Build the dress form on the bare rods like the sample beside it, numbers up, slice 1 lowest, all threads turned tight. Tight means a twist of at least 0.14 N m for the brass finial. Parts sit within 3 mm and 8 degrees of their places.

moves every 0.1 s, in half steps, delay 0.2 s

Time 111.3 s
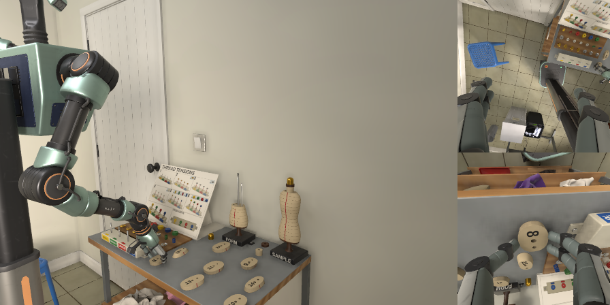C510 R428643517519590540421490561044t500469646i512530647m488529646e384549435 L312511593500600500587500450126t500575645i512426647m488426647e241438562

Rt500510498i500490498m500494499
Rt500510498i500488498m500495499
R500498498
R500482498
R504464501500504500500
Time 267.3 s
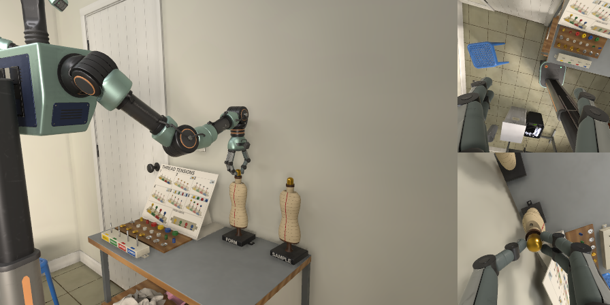C510 R506572562500600500416500445021t500480645i512518647m488518647e456532502 L313511593500600500587500450126t500575645i512426647m488426647e241438562

Rt500509496i500493497m500494498
R498498498500504500500i500492497m500494498
R501498496500544500500t500510497m500494498
R501496496500586500500i500492498
R501496496500610500500t500508497i500493498m500496498
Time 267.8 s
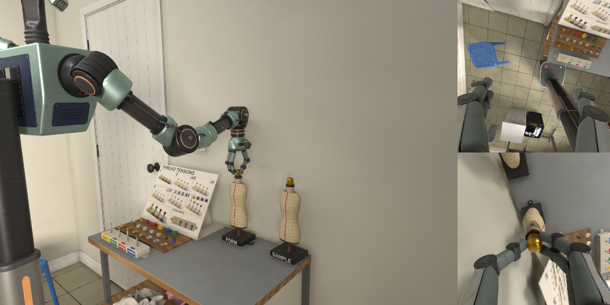C510 R506572562500600500419500442016t500482645i512516646m488515646e456532502 L313511593500600500587500450126t500575645i512426647m488426647e241438562

R499496494500616500500t500506498i500494498m500496499
R499498494500616500500t500508498i500493498
R499498494500616500500t500509497i500492497m500494498
R497498493500616500500
R497498493500614500500
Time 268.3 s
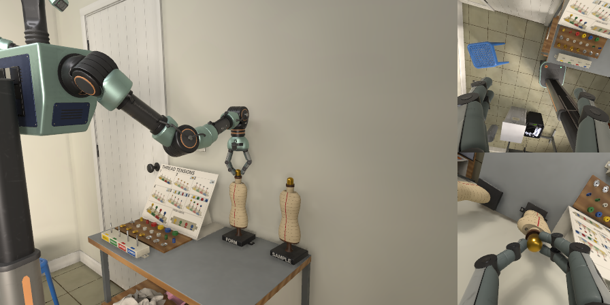C510 R506572562500600500404500529017t500482645i512516646m488515646e457532502 L313512593500600500587500450126t500575645i512426647m488426647e241438562

R497498495500618500500
R495498495500616500500
R495498495500614500500
R495498495500616502500
R494496497500616502500
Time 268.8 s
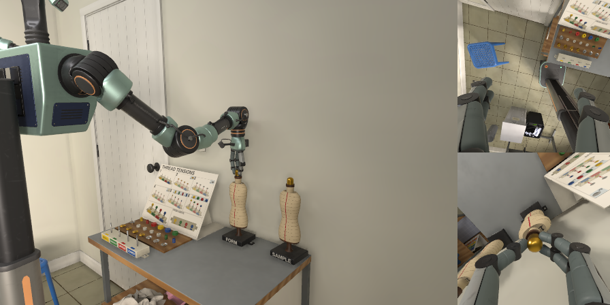C510 R506572561500600500477500597016t500483645i512516646m488515646e457532501 L313511593500600500587500450126t500575645i512426647m488426647e241438562

R494496497500616500500
R494498497500614500500
R494498497500616500500
R494496499500616500500
R494498499500608500500
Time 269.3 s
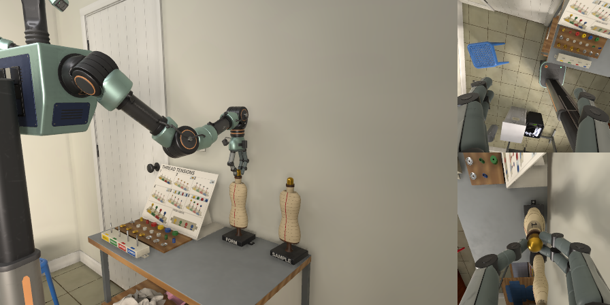C510 R506572561500600500572500569016t500483645i512517646m488515646e456532501 L313511593500600500587500450126t500575645i512426647m488426647e241438562

R496498499500570500500
hold
R496496497500504500500
hold
hold
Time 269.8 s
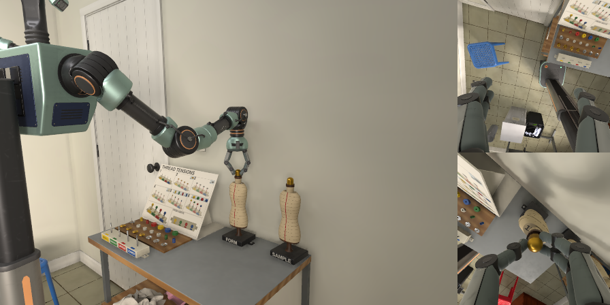C510 R505572561500600500600500504016t500483645i512517646m488515646e456532501 L313511593500600500587500450126t500575645i512426647m488426647e241438562

R496496497500496500500t500506498i500493498m500494498
Rt500502499i500498499m500498499
R496496497500494500500t500499500i500501500m500501500
R496498497502492500500t500498500i500502500m500502500
R498498498502484500500t500497500i500503500m500503500
